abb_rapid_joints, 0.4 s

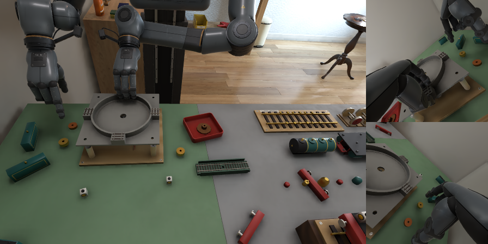R joints -26 35 5 139 28 -73 16, 410 -346 112, 0 0 -100, 100 2 0, 65, tips 17 -8 123, 29 102 125, 6 44 75, -13 40 66. L joints 54 7 -95 108 2 -103 105, 363 -174 96, 22 -1 -97, -97 10 -22, 20, tips 16 -25 123, 25 -62 125, 6 -61 124, -14 -67 121. Torso joints 686. Base. Camera 903 -113 510, -68 18 -71, 17 98 9
T_ROB_R: MoveAbsJ [-25.7,35.3,5.1,139.4,27.7,-72.7,16.0], vmax, fine, tool0;
T_ROB_R: g_MoveTo 64.8;
T_ROB_R: Set_thumb [17.1,-8.3,122.8];
T_ROB_R: Set_index [28.7,102.1,124.8];
T_ROB_R: Set_middle [5.6,44.0,74.7];
T_ROB_R: Set_ring [-13.1,40.3,66.3];
T_ROB_L: MoveAbsJ [54.1,6.8,-95.1,108.2,1.7,-103.4,105.4], vmax, fine, tool0;
T_ROB_L: g_MoveTo 19.8;
T_ROB_L: Set_thumb [16.2,-25.2,123.4];
T_ROB_L: Set_index [24.8,-61.7,124.6];
T_ROB_L: Set_middle [5.6,-61.3,124.4];
T_ROB_L: Set_ring [-14.3,-66.7,121.3];
Set_torso [686.4];
Set_base [0.0,0.0,0.0];

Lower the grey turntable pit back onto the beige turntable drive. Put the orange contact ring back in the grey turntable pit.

T_ROB_R: MoveAbsJ [-25.7,35.3,5.2,139.4,27.6,-72.7,16.0], vmax, fine, tool0;
T_ROB_R: g_MoveTo 34.9;
T_ROB_R: Set_thumb [16.9,14.8,109.1];
T_ROB_R: Set_index [26.8,84.0,117.6];
T_ROB_R: Set_middle [5.6,43.9,74.8];
T_ROB_R: Set_ring [-13.3,40.2,65.8];
T_ROB_L: MoveAbsJ [53.3,6.1,-95.5,106.4,1.2,-103.4,106.5], vmax, fine, tool0;
T_ROB_L: g_MoveTo 4.8;
T_ROB_L: Set_thumb [20.6,-63.3,107.8];
T_ROB_L: Set_index [22.8,-38.6,114.4];
T_ROB_L: Set_middle [5.6,-48.3,117.5];
T_ROB_L: Set_ring [-15.3,-60.8,119.5];
